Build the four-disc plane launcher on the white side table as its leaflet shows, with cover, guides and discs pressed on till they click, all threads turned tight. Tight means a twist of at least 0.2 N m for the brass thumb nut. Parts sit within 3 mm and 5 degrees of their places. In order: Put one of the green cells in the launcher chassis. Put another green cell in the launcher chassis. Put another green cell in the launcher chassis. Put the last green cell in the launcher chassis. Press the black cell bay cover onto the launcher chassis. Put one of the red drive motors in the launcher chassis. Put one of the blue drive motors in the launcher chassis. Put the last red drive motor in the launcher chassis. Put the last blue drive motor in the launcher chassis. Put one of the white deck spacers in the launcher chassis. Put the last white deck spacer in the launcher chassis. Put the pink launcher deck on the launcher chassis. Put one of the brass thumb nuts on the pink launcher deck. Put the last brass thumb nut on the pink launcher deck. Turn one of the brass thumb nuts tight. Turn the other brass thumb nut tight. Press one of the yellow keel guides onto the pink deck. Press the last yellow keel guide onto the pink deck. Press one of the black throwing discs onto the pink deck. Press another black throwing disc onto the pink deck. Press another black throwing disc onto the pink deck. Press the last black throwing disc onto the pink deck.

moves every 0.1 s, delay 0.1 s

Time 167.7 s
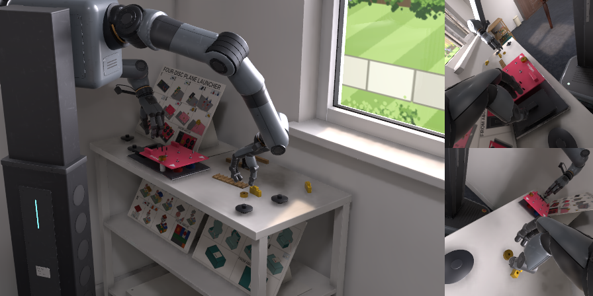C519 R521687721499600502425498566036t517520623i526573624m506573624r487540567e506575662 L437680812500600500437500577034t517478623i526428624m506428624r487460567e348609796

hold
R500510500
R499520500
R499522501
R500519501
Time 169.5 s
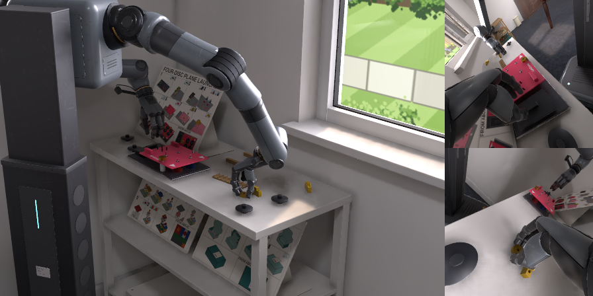C519 R520698721499600502425498566020t517528624i525565625m506565625r487540566e505586664 L437680812500600500437500577034t517478623i526428624m506428624r487460567e348609796

Rt501511497i500494499m500492498r500500497
R500499500r500500497
Rr500500497
Rr500500497
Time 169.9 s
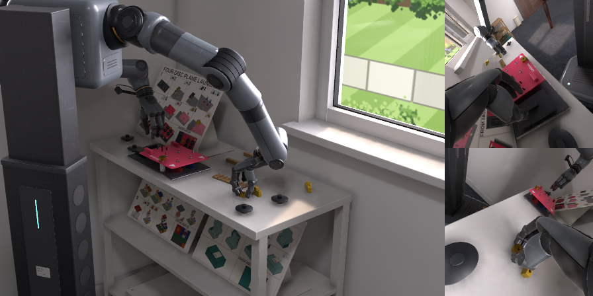C519 R520698721499600502425498566018t517530623i525564624m506565625r487540562e505586664 L437680812500600500437500577034t517478623i526428624m506428624r487460567e348609796

hold
R500499500t501512497r500501497
R500495500
R500489500
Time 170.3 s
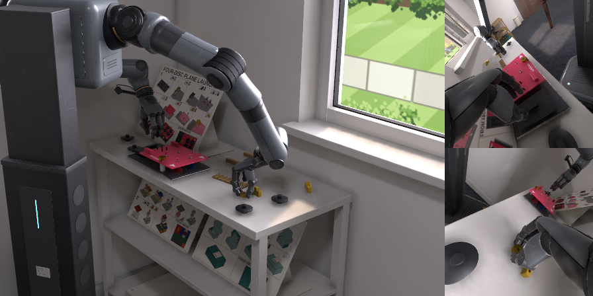C519 R521698721499600502425498566018t517530623i525564624m506565625r487541559e505585664 L437680812500600500437500577034t517478623i526428624m506428624r487460567e348609796

R500479500r500501499
R499468501 L499500500
R495459507500497500500
R489457516500494500500
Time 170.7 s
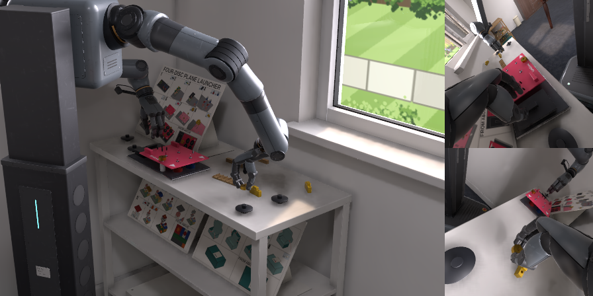C519 R521689721500600502425498566018t517530623i525564624m506565625r487542557e506577662 L437680812500600500437500577034t517478623i526428624m506428624r487460567e348609796

R480470531500489501500
R473486543500484501500
R471495549500482501500
R470498550500482500500
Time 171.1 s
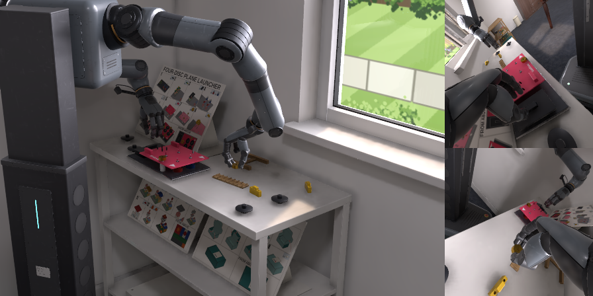C519 R513677733499600502415498553018t517530623i525564624m506565625r487542557e510568667 L437680812500600500437500577034t517478623i526428624m506428624r487460567e348610796

R469499550500482500500
R469499549500482500500
R469499550500482501500
R470499550500482501500 L500500500
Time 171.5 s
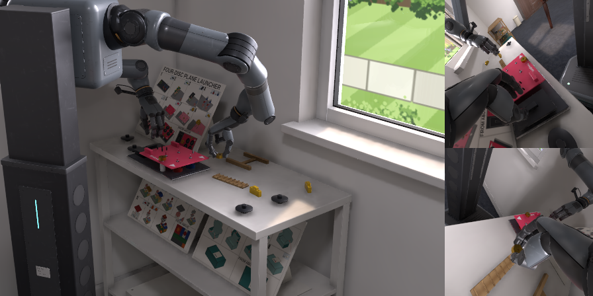C519 R501676752499600501405498531018t517530623i525564624m506565625r487542557e514580680 L437680812500600500437500577034t517478623i526428624m506428624r487460567e348610796

R470499550501481500500
R469499550501481500500
R470499548500483500500
R473500542500485500500
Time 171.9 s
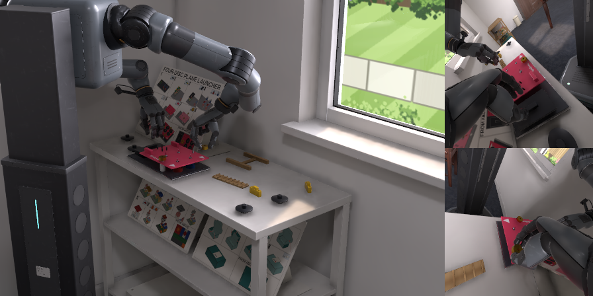C519 R486676776498600501400498500018t517530623i525564624m506565625r487542557e513592701 L437680812500600500437500577034t517478623i526428624m506428624r487460567e348610796

R480502532501489500500
R487504520501493500500
R495503509500496499500
hold
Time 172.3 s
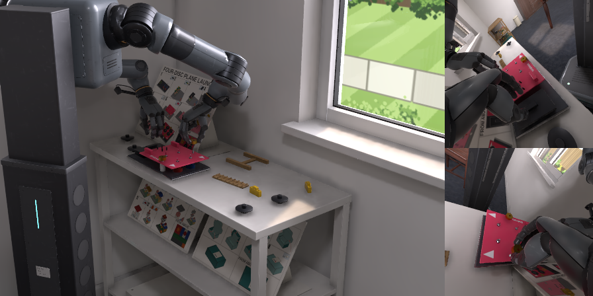C519 R477677790498600501402498482018t517530623i525564624m506565625r487542557e508598718 L437680812500600500437500577034t517478623i526428624m506428624r487460567e348610796

hold
hold
R499506500
R500512500500500501500
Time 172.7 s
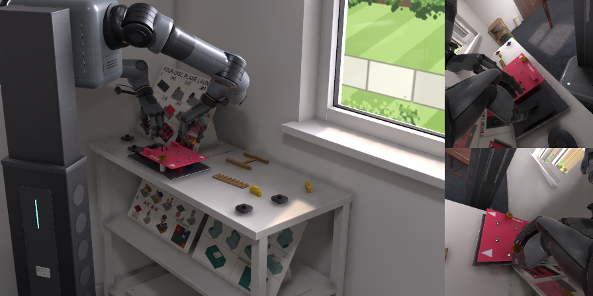C519 R476677790498600501402498481018t517530623i525564624m506565625r487542557e508598719 L437680812500600500437500577034t517478623i526428624m506428624r487460567e348610796

R500513500
R499510501
R499508500
R500505500t500511497m500492497r500501500 L499500500
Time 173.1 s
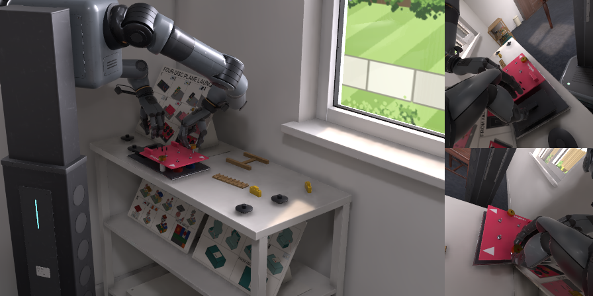C519 R476682791497600500402497481018t517530623i525564624m506565625r487542557e506601720 L437680812500600500437500577034t517478623i526428624m506428624r487460567e348610796

R500505500
R500505500
R500504500
hold
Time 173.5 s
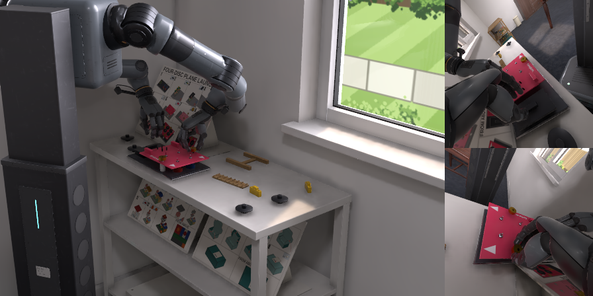C519 R476684791497600500402497481018t517530623i525564624m506565625r486543557e505602721 L437680812500600500437500577034t517478623i526428624m506428624r487460567e348610796

hold
L499510500i500501500m500501500
L499520500t500497500
L500523500t500499500
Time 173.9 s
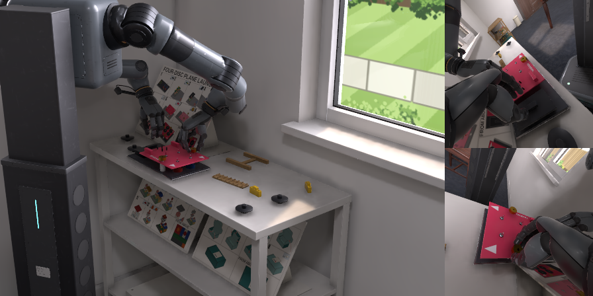C519 R476685791497600501402497481018t517530623i525564624m506565625r486543557e505602721 L437681812500600500437500577033t517478623i526428624m506428624r487460567e349610795

L501519501t500497500i500501500
L500514500t500501500i500500501
L499510500
hold
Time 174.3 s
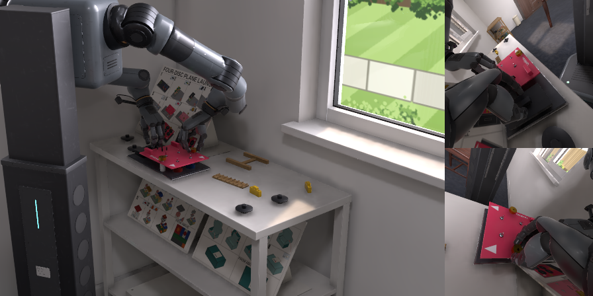C519 R476685791497600501402497481018t517530623i525564624m506565625r486543557e505602721 L437690812500600500437500577030t517476623i526429625m506429624r487460567e352612793

L500502500m500500501
Li500500499
Lt500496500i499508499m500504500
Li499507499m500505500
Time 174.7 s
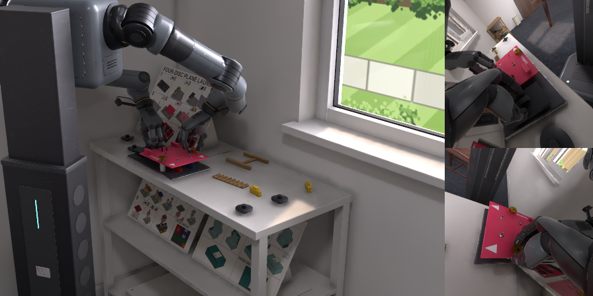C519 R476685791497600501402498481018t517530623i525564624m506565625r486543557e505602721 L437691812500600500437500577032t517477623i526429625m506429625r487460567e353612793

Li500505500m500505500
Lt500497500i500504500m500505500
Lt500497500i500504500m500505500
Lt500497500i500505500m500505500
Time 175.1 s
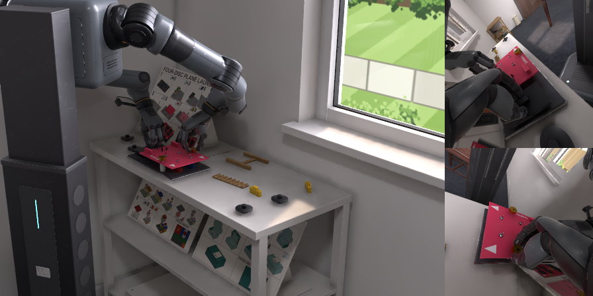C519 R476685791497600501402497481018t517530623i525564624m506565625r486543557e505602721 L437691812500600500437500577022t517473623i525436625m506435625r487460567e353612793

Lt500496500i500505500m500505500
Lt500496500i500505500m500505500
Lt500496500i500499500m500505500
Lt500496501m500500499
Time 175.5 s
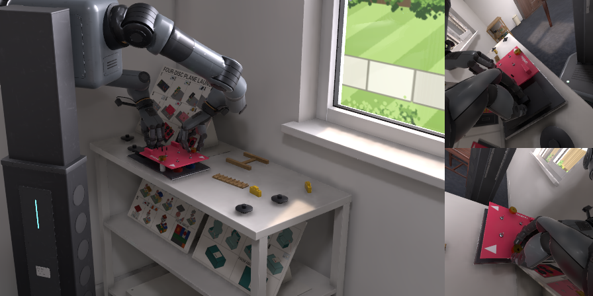C519 R476685791497600501402497481018t517530623i525564624m506565625r486543557e505602721 L437691812500600500437500577013t517469623i525441625m506440625r487460567e353612793

Lt501496499i500504499m500503499
Lt501490497i499508498m500506497r500500498
Lt502484493i499512496m500511495r500500497
Lt502483494i499511496m500511495
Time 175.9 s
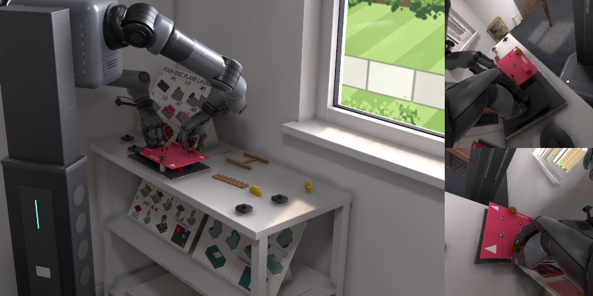C519 R476685791497600501402497481018t517530623i525564624m506565625r486543557e505602721 L437691812500600500437500577010t517467623i525441625m506441625r487460566e353612793

L499501500t502482493i499512496m500511495r500500497
L499503500t502482494r500500497
L499504501i499511497
Lm500510496r500500497
L499504501
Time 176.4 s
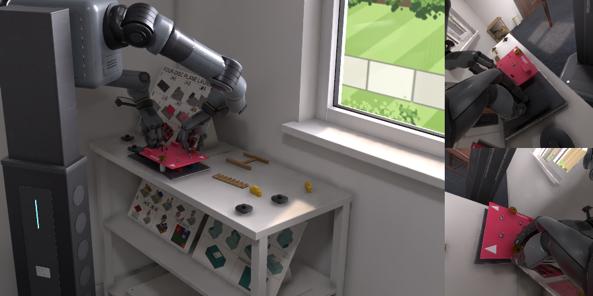C519 R476685791497600501402498481018t517529623i525564624m506565625r486543557e505602721 L437691812500600500437500577009t517467623i524443625m506442624r487460561e353612792

hold
Lr500499498
R499500500500507500500t501517495i500494498m500490495 L499504501
R499500500500518500500t502518494i500493498
R498500501500531499500 Lr500499498
